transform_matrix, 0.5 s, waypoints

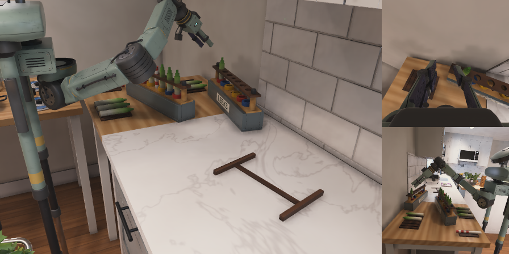R 819 69 238, 70 20 -69, 28 -96 -1, 40. Base. Camera 249 -1189 512, 34 83 -44, 93 -37 1
matrix: 0.662 0.276 0.697 0.819 0.186 -0.961 0.204 0.069 0.726 -0.006 -0.687 0.238; gripper: 0.040
base: 0.000 0.000 0.000

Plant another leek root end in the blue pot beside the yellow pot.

matrix: 0.949 0.230 0.217 0.823 0.223 -0.973 0.053 0.097 0.224 -0.002 -0.975 0.188
